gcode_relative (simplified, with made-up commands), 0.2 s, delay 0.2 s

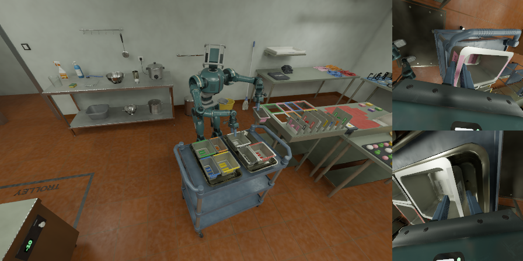R 543 -92 911, 41 -9 -91, -89 19 -42, 40. L 506 213 1078, 34 -15 -93, 85 -38 37, 13. Base. Camera 1259 -1013 1882, -63 43 -64, 54 84 3

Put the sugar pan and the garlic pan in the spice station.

T1 G91 G1 X-0.6 Y-0.3 Z-0.4 A0.0 B0.0 C0.0 S0.0
T2 G91 G1 X0.0 Y0.0 Z0.0 A0.0 B0.0 C0.0 S0.3
